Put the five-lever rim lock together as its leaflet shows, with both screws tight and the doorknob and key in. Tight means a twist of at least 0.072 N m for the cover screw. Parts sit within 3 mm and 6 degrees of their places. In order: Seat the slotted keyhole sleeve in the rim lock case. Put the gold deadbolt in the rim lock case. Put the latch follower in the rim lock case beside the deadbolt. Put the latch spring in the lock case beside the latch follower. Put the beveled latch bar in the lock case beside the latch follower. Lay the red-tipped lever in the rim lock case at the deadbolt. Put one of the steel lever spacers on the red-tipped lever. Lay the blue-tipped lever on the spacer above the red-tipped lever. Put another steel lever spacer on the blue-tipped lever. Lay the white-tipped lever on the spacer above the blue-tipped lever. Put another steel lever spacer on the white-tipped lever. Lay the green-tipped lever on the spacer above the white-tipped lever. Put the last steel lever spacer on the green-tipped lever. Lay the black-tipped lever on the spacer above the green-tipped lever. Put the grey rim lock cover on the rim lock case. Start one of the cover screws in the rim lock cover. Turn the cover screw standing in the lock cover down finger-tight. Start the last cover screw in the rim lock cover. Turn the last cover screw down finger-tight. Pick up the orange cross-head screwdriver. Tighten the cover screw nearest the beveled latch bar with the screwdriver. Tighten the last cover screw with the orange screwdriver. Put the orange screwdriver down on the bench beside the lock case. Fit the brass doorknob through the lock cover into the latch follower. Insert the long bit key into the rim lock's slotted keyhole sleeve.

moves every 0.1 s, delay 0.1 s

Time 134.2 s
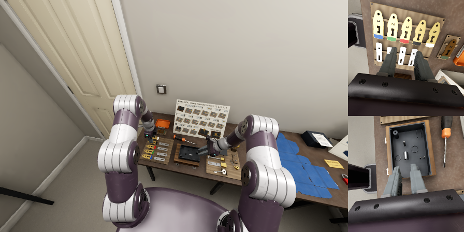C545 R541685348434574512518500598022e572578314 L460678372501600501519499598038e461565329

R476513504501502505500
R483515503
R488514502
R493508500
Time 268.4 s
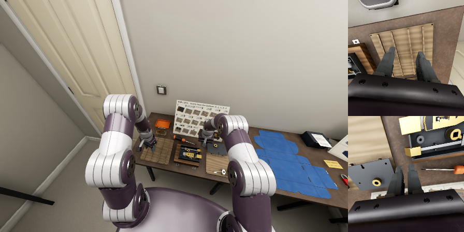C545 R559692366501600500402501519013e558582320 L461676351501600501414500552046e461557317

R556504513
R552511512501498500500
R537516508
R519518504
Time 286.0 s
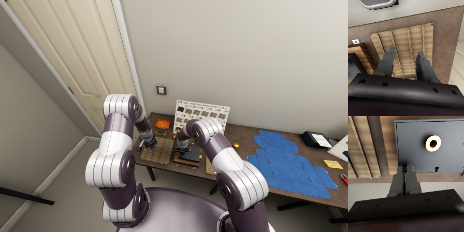C545 R514693348501600500600499496008e529577311 L461676351501600501414500552046e461557317

R502500498
R501500498
R500500498
hold
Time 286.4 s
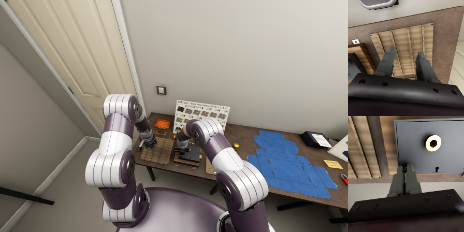C545 R514693348501600500600499496008e529577311 L461676351501600501414500552046e461557318

R501500498
hold
R500500498
R500500499
R501501499
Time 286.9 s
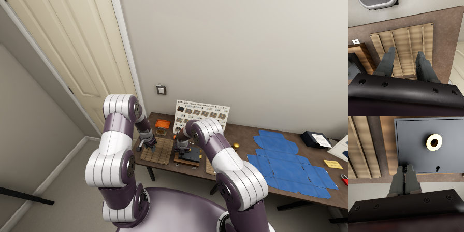C545 R514693347501600500600499496008e529577311 L461676351501600501414500552046e461557318

hold
R501500499
R501500499
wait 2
R501501499
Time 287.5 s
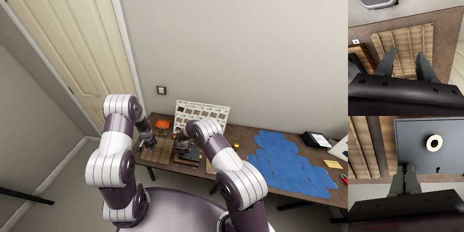C545 R515694347501600499600499496008e529578311 L461676351501600501414500552046e461557318

R501503499
hold
hold
hold
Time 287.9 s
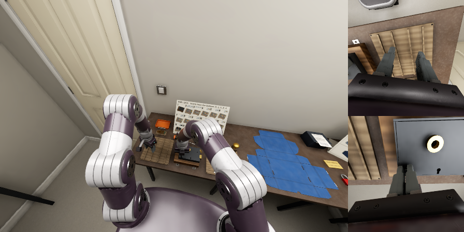C545 R515695347500600499600500496008e529579311 L461676351501600501414500552046e461557317

R501499499500522500500
R501499499500544500500
R501499499500552500500
R501499498500552500500
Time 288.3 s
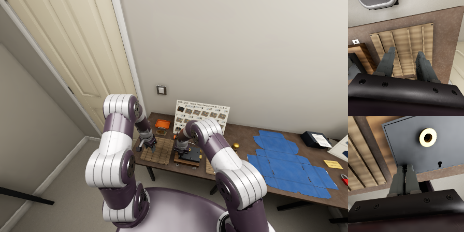C545 R515695348500600499590499456008e529579311 L461676351501600501414500552046e462557318

R502499498500553500500
R502499498500554500500
R502499498500554499500
R502499498500553499500
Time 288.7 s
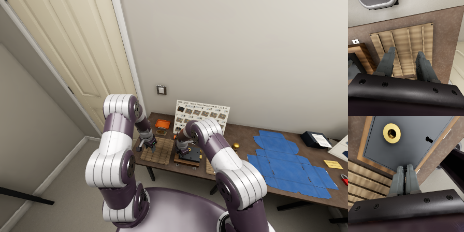C545 R515695348500600500540500408008e529579311 L461676351501600501414500552046e462557317

R502499497500553500500
R502499497499553500500
R502499497499554500500
R502499497499554500500
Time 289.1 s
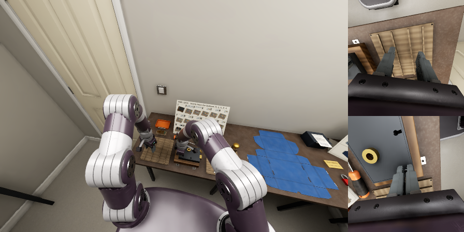C545 R514695348501600499453500412008e529579311 L461676351501600501414500552046e462557317

R502499496500553500500
R502499496500553500500
R502499496499553500500
R501499496499554500500
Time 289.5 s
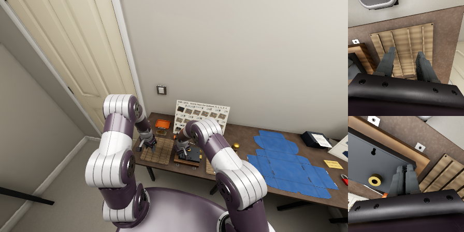C545 R515695348500600500404500472008e529579311 L461676351501600501414500552046e461557317

R501499496499554500500
R501499496499553500500
R501499496499553500500
R500499496499553500500
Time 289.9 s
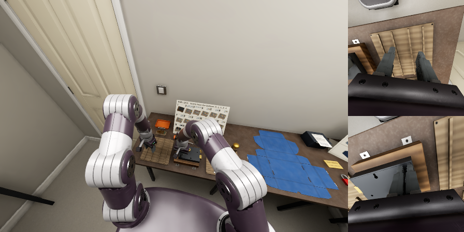C545 R515695348501600499413501549008e528579311 L461676351501600501414500552046e461557317

R500499496500554500500
R500499496500553500500
R500499496500553501500
R500499497500553501500
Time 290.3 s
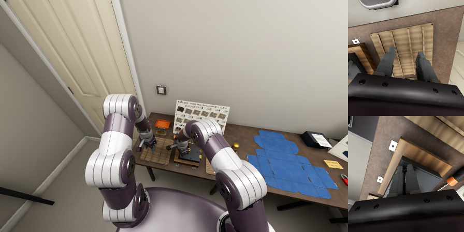C545 R515695348501600499476501597008e528579311 L460676351501600501414500552046e461557317

R500499497500553500500
R500499497500553500500
R499499497500553501500
R500499498500550501500
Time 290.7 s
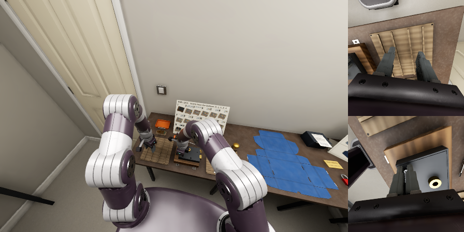C545 R515695348501600500552500585008e529579311 L461676351501600501414500552046e461557317

R500499498500532500500
hold
hold
hold
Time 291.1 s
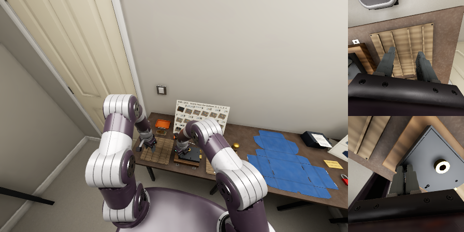C545 R515695348501600500580500560008e529579311 L461676351501600501414500552046e461557317

R500499498500500500514
R500499498499500500507
hold
hold
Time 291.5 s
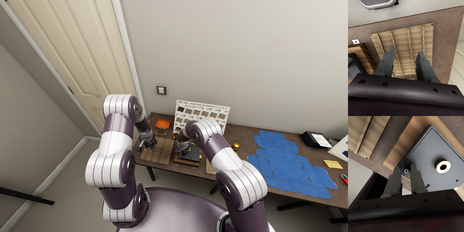C545 R514695348501600499580500560015e529579311 L461676351501600501414500552046e461557318

R501499499500487501500
R501499499500465501500
R501499499501450500500
R500499499501446500500
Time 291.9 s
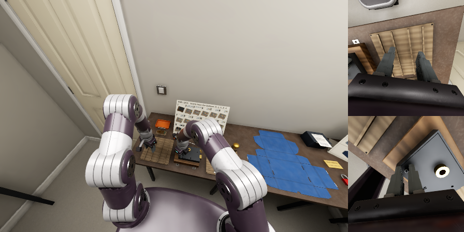C545 R515695348500600499555501583015e529579311 L461676351501600501414500552046e461557317

R500499499500445500500
R501499499499444500500
R501499499500445500500
R501499499500445501500
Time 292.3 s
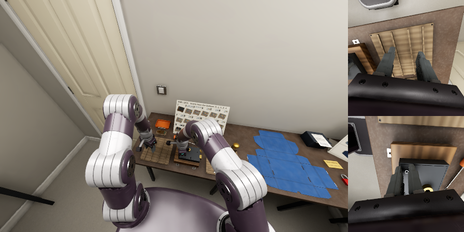C545 R515695348501600499486501599015e529579311 L461676351501600501414500552046e461557318

R501499498500444501500
R501499498500445500500
R501499499500445500500
R500499499500445500500
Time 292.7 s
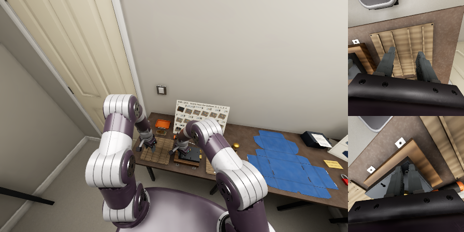C545 R515695347500600499412501548015e529579311 L461676351501600501414500552046e461557318

R501499499500445500500
R501499499500445500500
R501499499500445500500
R501499499500445500500
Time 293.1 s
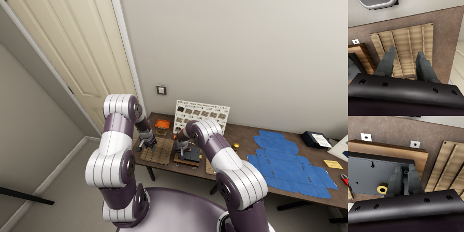C545 R515695348500600499405500468015e529579311 L461676351501600501414500552046e461557318

R501499499500444500500
R500499499500445500500
R500500498500444500500
R501500498500445500500
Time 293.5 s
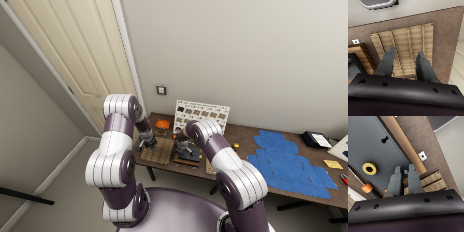C545 R514695348501600499460499409015e528579311 L461676351501600501414500552046e461557318

R501499499500457500485
R501499499500479500500
R501499499
hold
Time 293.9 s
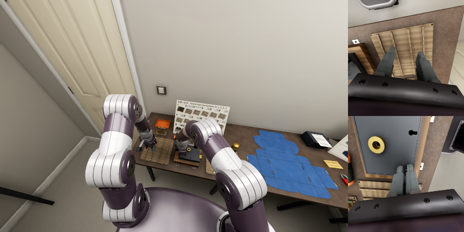C545 R514695348501600499509499400008e529579311 L461676351501600501414500552046e461557317

R501499497500513500500
R501500497500535500500
R501500497500551500500
R501500497500556500500
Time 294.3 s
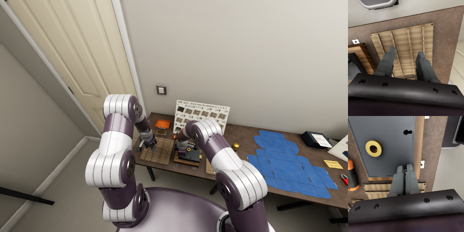C545 R514695348501600499476500403007e529579311 L461676351501600501414500552046e461557317

R501500497500557500500
R501500497499557500500
R501500497499557500500
R501500497500557500500
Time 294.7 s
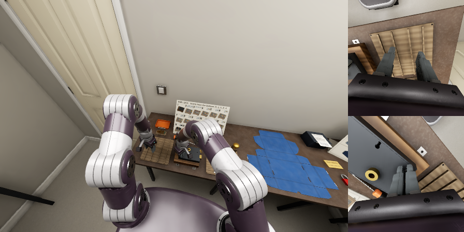C545 R514695348501600499418500443007e528579311 L461676351501600501414500552046e461557317

R501500497500556500500
R501499497500556500500
R501499497500557500500
R501499497500557501500
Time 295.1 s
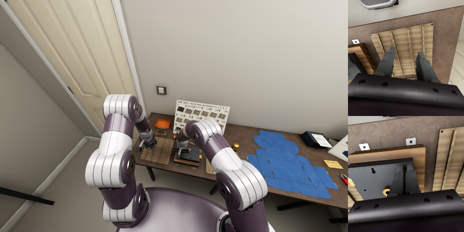C545 R515695348501600499405501532007e529579311 L461676351501600501414500552046e461557317

R501499497500557501500
R501499497499556500500
R500499497499556500500
R500499497500557500500
